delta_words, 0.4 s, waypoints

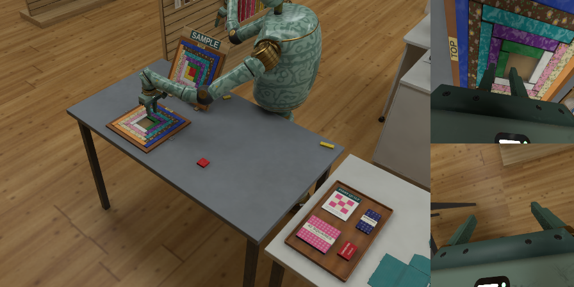R 51 1159 2436, -25 93 28, 69 -3 73, 110. L -313 1255 1622, 0 100 0, -65 0 -76, 29. Base. Camera 1313, 0 67 74, 100 0 0

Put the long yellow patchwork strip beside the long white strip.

R up 1 near 1 L right 58 up 63 near 49 ccw 3 B500500500
